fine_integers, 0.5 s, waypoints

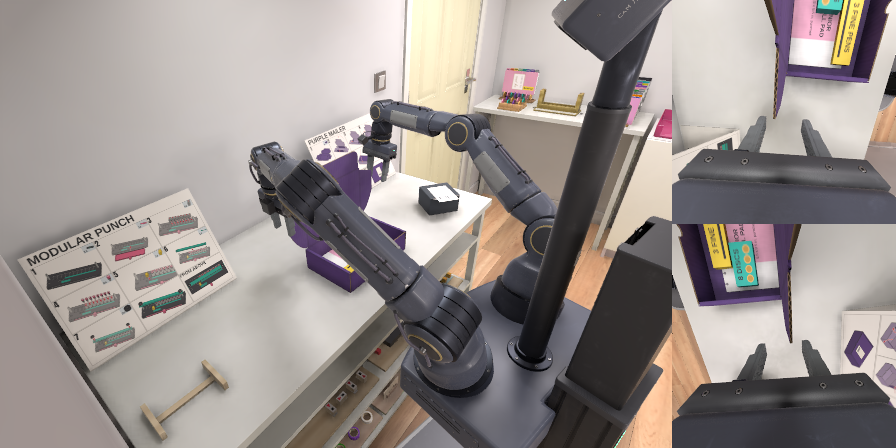R 667 -198 1018, 3 11 -99, 99 16 5, 51. L 600 221 1018, 6 -10 -99, -99 -16 -5, 50. Base. Camera -223 629 1594, 69 -49 -54, -61 -79 -6
66694,-19821,101824,-20044,-23534,-1538,5053,59952,22074,101811,23606,-20159,1692,5017,0,0,0

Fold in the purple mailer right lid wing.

66092,-16614,101843,-20197,-23411,-1638,1053,60544,18797,101850,23713,-19991,1741,1017,5,-21,-4
